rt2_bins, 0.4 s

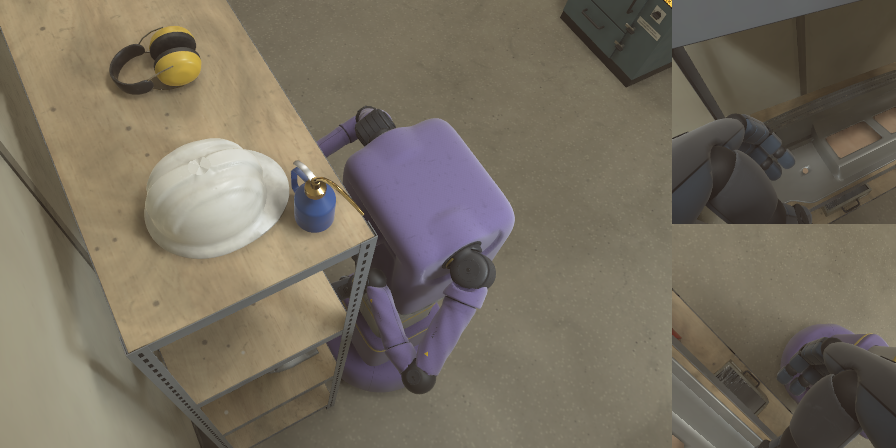R 261 -421 841, 71 13 -69, -70 -1 -72, 60, tips 17 2 106, 26 78 107, 7 78 107. L 300 18 1040, -20 -45 -87, -98 2 21, 36, tips 17 -14 106, 26 -66 107, 7 -66 107. Camera 702 576 2762, -26 -38 -89, -88 48 5

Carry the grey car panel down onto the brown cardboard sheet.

1 128 128 128 128 128 128 70 128 128 128 128 128 128 128 128 128 128 128 128 128 128 128 144 128 128 128 128 128 128 128 128 128
